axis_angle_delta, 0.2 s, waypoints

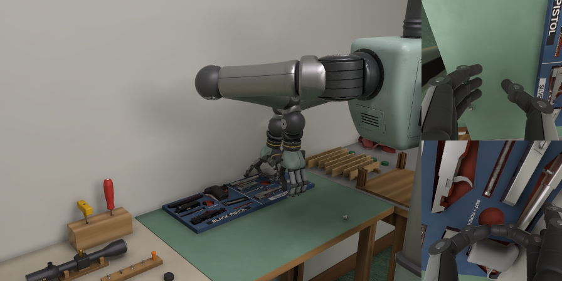R 616 58 36, 12 10 -99, 76 63 16, 0, tips 0 -11 129, 23 82 143, 0 5 130, -23 86 142. L 317 176 135, 0 0 -100, 100 0 0, 29, tips 0 24 145, 23 -23 146, 0 -23 147, -23 -23 147. Base. Camera -702 999 739, 84 -44 -32, -46 -89 0

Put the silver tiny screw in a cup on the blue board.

right position: 0.3 0.1 -1.0; rotation: -0.17 -0.88 -0.45 0.7; thumb: 0.0 0.3 -0.2; index: 0.0 0.0 0.0; middle: 0.0 -0.4 -0.2; ring: 0.0 0.0 0.0
left position: 0.0 0.0 0.0; rotation: 1.00 -0.05 -0.05 0.1; gripper: 3.0; thumb: 0.0 0.0 0.0; index: 0.0 0.0 0.0; middle: 0.0 0.0 0.0; ring: 0.0 0.0 0.0
base: 0.0 0.0 0.0
